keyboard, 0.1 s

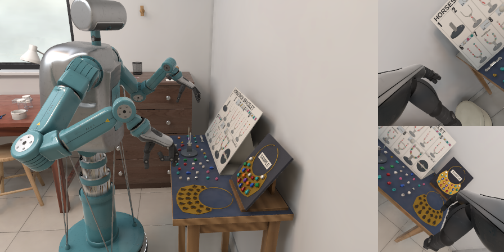R -83 439 783, 0 100 0, 99 0 10, 50, tips 15 0 124, 15 86 121, 6 44 74. L 1 423 1495, 0 100 0, -100 0 -8, 96, tips 15 12 123, 21 -106 124, 4 -106 125. Base. Camera 581, 1 36 93, 100 -2 0

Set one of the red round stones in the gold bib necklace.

R> d3 f5 w11 q2 x13 thumb 0 4 -6 index 1 -4 -2
